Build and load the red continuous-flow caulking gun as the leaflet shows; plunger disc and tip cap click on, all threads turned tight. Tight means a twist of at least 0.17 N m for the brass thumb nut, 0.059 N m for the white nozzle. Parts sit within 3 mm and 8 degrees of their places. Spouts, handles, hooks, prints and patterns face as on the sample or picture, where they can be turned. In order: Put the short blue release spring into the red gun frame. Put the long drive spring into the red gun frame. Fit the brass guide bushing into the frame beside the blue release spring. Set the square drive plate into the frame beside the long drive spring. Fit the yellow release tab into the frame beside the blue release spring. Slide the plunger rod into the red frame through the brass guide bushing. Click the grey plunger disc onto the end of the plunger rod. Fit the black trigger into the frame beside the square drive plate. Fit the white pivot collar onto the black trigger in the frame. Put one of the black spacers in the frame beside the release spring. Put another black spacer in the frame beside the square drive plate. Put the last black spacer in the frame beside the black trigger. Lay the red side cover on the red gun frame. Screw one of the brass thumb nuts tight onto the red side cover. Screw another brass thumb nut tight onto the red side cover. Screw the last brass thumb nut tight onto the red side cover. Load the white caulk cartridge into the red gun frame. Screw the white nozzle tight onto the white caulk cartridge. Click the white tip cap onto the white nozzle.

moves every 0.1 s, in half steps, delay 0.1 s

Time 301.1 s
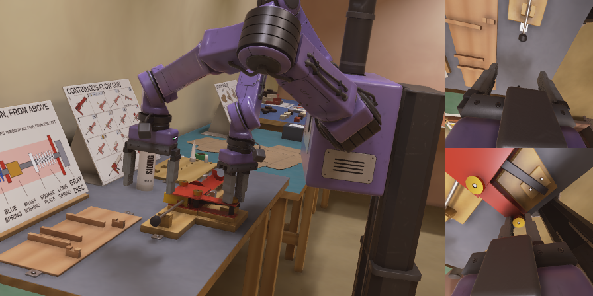C512 R522607594500600500570500571029e539481636 L473589545501600501596500470087e521504483

R498486501500430500500
R495474504502468499500
R491460508503486495500
R483456514506486492500
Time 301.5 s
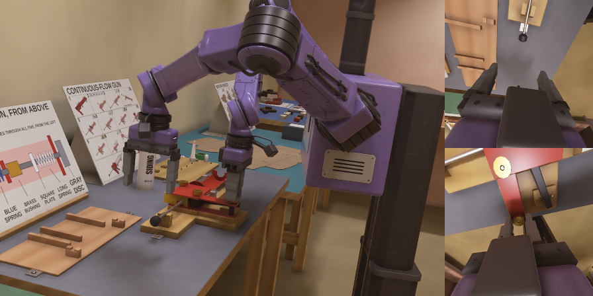C512 R522604594500600500535500594029e534484645 L473589545501600501596500470087e521504483

R475460520511480485500
R469468526516474482500
R465476527519470479500
R463484528519466479540e469534510
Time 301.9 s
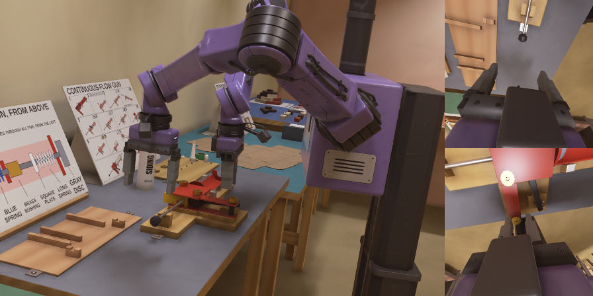C512 R518597598508599507523491597029e533486652 L473589545501600501596500470087e521504483

R465488529521466478540e468534503
R465490529521466478533
R463490531521466478500
R463492531519466479500
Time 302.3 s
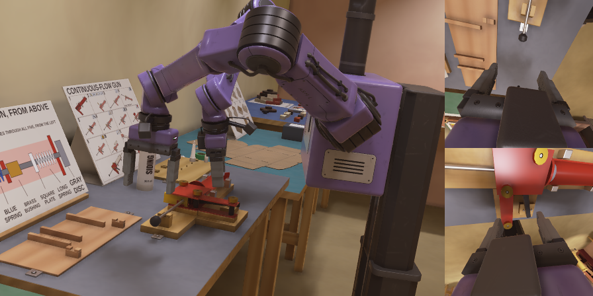C512 R511595603518596521501478598073e528491653 L473589545501600501596500470087e521504483

R463494531519464479500
R463494531521464478500
R462494532521464478500
R462496532521466478500
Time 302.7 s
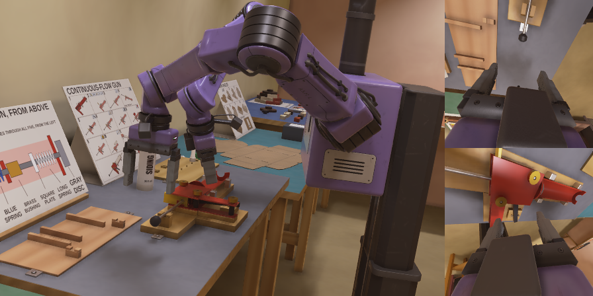C512 R505594608524590537477469592073e524496649 L473589545501600501596500470087e521504483

R462496532521466478500e480532473
R462498532521464478500
R460498533521464478500
R460498533521464478500
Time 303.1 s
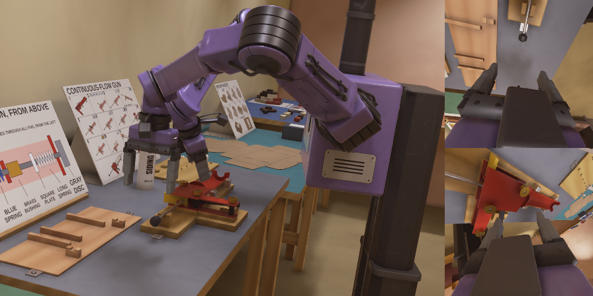C512 R498593614527581552454463581073e521501644 L473589545501600501596500470087e521504483

R460498533521464478500
R462498532521464478500
R462498532521464478500
R462498532519466479500e487532482
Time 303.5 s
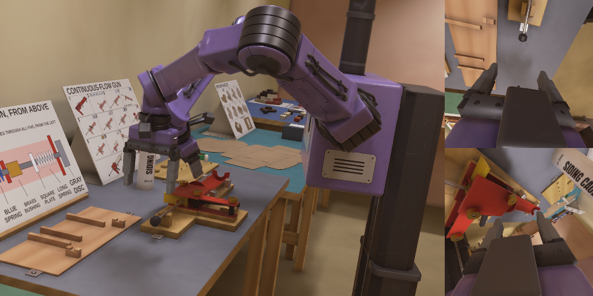C512 R491593619525570567433462564073e518506639 L473589545501600501596500470087e521504483

R462498532519464479500
R460500533519464479500
R462500532521464478500
R462500532521464478500
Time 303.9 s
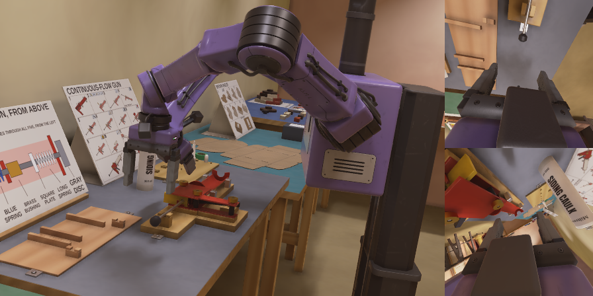C512 R484593625518559579417466544073e516511636 L473589545501600501596500470087e521504483

R462500532521466478500
R463502533519466479500
R461502535519464479500e489528512
R463502533521464478500e488530517
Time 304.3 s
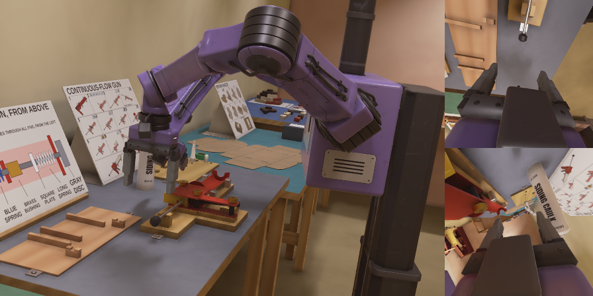C512 R479593630509549587407473525073e515516635 L473589545501600501596500470087e521504483

R463502533521464478500
R463502533521466478500
R463502533519466479500
R463502533517466480500
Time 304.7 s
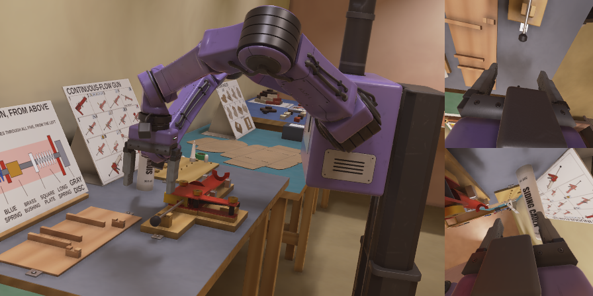C512 R471593636495536593401486500073e513521638 L473589545501600501596500470087e521504483

R463506536517468480500e495514525
R465506537514474483500e496510524
R473506533511482488500
R482504522505488493500
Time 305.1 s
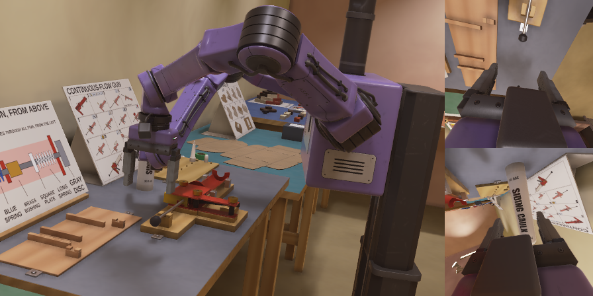C512 R465594642482529594402498482073e512523642 L473589545501600501596500470087e521504483

hold
R497500505
hold
hold
